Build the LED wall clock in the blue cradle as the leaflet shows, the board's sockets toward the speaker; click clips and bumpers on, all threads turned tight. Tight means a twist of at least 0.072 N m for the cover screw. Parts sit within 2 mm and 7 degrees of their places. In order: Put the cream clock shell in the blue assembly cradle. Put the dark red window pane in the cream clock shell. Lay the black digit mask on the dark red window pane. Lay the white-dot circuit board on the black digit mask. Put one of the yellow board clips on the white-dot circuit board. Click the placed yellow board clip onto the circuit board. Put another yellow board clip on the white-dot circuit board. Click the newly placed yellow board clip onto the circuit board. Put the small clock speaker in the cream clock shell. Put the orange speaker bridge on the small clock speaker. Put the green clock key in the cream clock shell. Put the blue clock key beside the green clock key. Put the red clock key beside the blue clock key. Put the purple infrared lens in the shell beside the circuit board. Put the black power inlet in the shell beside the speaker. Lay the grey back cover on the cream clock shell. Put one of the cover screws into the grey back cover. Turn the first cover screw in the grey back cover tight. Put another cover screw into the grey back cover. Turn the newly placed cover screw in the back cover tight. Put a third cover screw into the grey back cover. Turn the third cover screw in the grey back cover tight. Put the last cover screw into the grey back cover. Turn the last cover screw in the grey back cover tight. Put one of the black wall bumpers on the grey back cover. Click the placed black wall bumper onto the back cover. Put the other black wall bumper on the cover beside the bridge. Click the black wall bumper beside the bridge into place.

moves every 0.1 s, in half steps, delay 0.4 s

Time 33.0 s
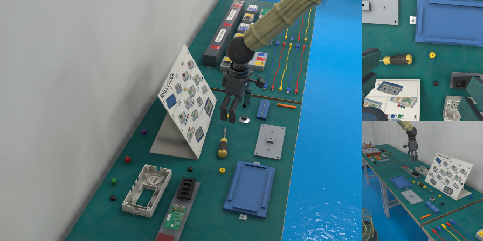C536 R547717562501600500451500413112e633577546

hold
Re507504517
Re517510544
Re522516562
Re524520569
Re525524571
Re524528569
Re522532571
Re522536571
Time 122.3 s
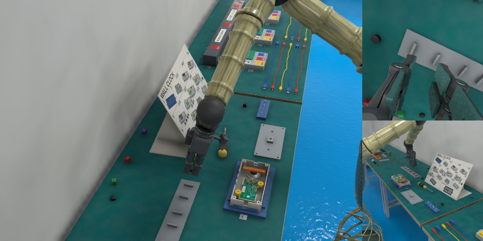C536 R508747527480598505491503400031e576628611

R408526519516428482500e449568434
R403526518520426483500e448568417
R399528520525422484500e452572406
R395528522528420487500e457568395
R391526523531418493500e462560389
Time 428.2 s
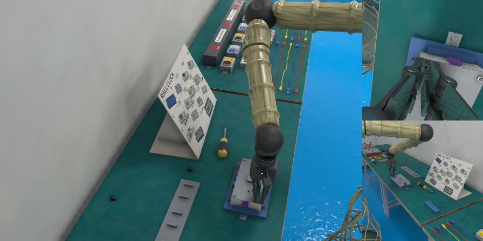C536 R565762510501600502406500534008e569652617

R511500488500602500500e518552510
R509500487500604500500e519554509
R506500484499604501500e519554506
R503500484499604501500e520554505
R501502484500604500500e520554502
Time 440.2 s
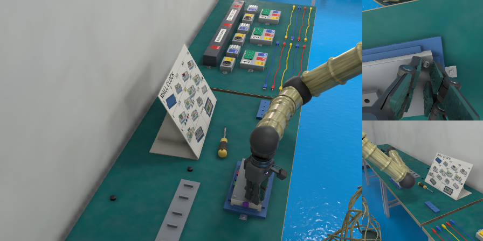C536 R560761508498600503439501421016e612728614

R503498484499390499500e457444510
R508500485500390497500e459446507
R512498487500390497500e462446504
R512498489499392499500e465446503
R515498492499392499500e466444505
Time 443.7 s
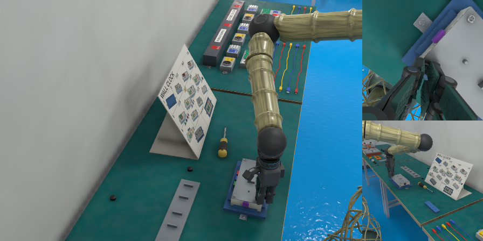C536 R568762506502600501496499600008e574668620

R488500487499610501500e527558500
R485500490497610503500e528558498
R483500493497608503500e530556500
R483500495497608503500e531556498
R483500498500610503500e532556497
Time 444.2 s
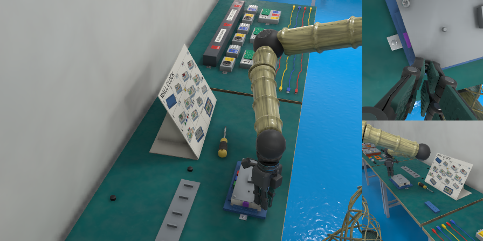C536 R566762502502600500583498555008e580683620

R483500501500610503500e534554495
R485500505500610503500e537554495
R486500506499610504500e540556498
R488502511499610504500e541556496
R491502513500610503500e544556493
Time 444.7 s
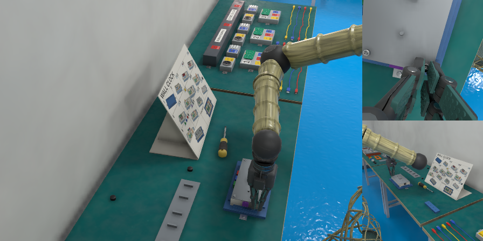C536 R562762502500600500590500456008e588698620

R494500513500610503500e548558492
R497500516500610503500e550558489
R501502517500610503500e553560486
R504502517500610503500e554560481
R508502515503610503500e555562474
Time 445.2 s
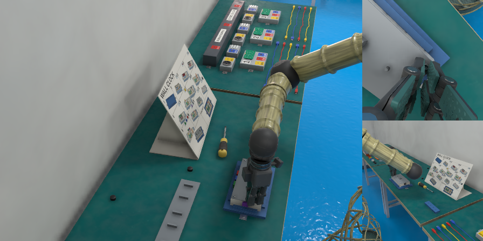C536 R560761505499600501508501400008e599713618

R511502512503610503500e558562466
R513502509501610501500e560562460
R513502506501606501500e560560454
R514502505501596501500e555554453
R510502504503562500500e536536465
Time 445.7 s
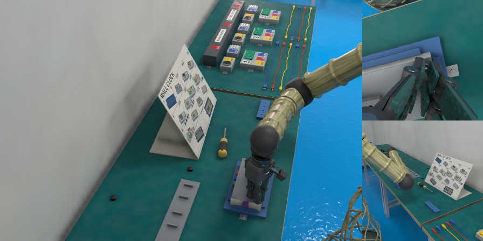C536 R561761509499600502418500442008e613729614

R504502504503524500500
hold
hold
R502502504501500499510
R502502504501500499508
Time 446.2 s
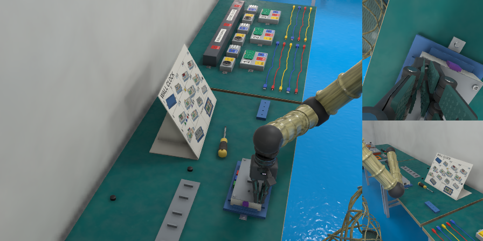C536 R564761510500600502401500517008e628744603

hold
R499504499
R497502497503484500500
R491500498501450499500e468470527
R487500499501420499500e451454540
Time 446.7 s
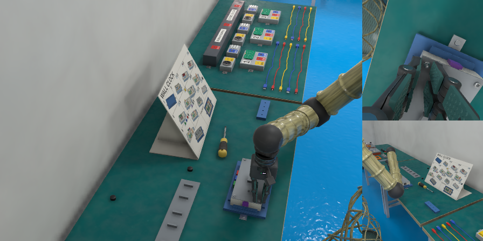C536 R565761510501600502402500518016e628744602

R484500497500404500500e443444546
R485500492499398499500e441440542
R487500491500396497500e444440536
R488500489500396497500e446440530
R491500486499398499500e449442524
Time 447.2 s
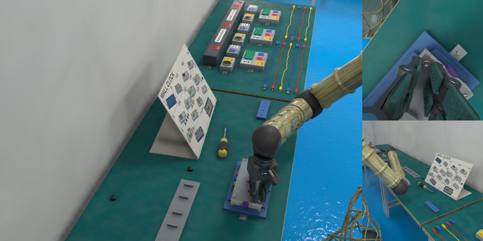C536 R563761510499600503403500476016e622738607

R492498485499398499500e452444521
R495498485499398499500e453444517
R498498485499398499500e455446514
R502498486499398499500e459448509
R505498486499398499500e461448508
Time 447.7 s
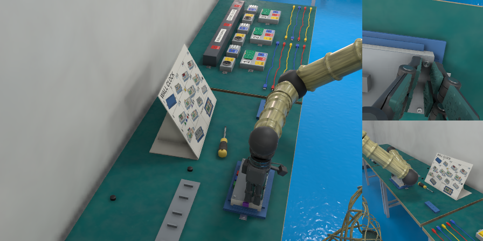C536 R560761507498600502465501406016e607722616

R508498485500398500500e462446506
R511500488501398499500e465448503
R511498491500398497500e468450503
R512500492500400497500e469452505
R512502495499406499500e473456503
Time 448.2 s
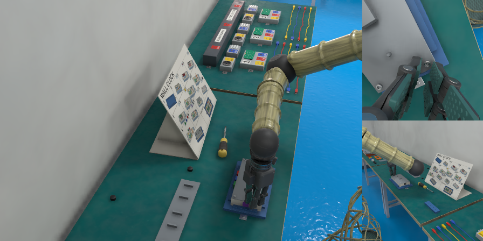C536 R560761503498600500549501413016e595707619

R511502497499424499484e480464504
R507502498500460500500e490482502
R501502501
R499502501500500500500
R496502502500514500500
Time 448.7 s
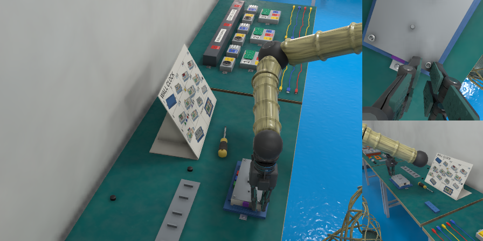C536 R563761501500600499600500496016e586694620

R490502502500550500500e514526499
R486502504500582500500e525544499
R485502505500598503500e531550498
R485502508500604503500e535552497
R488502511500606503500e538554496
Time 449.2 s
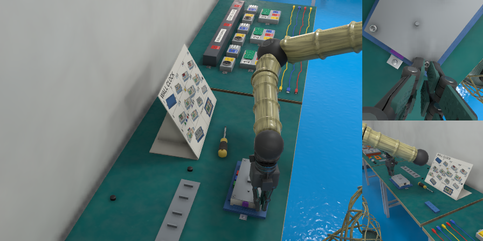C536 R564762501500600499600500498008e585692620

R489502512500606503500e540554498
R492502515499606501500e542556495
R497502516500606500500e544556493
R499502516501606501500e545556489
R502502515501606501500e547556486
